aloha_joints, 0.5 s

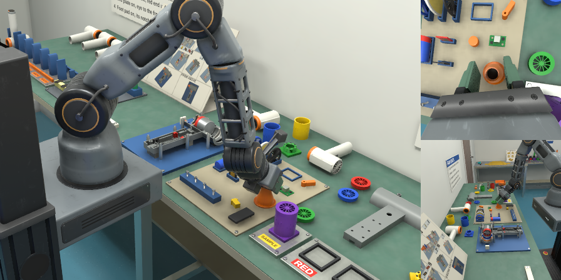R joints 49 40 127 109 39 -163, 411 -234 59, 70 11 -71, 16 -99 0, 46. Torso joints 538. Base. Camera -519 -899 787, 64 60 -48, 70 -72 4
[0.858, 0.698, 2.225, 1.906, 0.689, -2.847, 0.48, 0.538, 0.000, 0.000, 0.000]

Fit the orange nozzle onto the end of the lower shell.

[0.858, 0.697, 2.225, 1.906, 0.689, -2.847, 0.34, 0.538, 0.000, 0.000, 0.000]
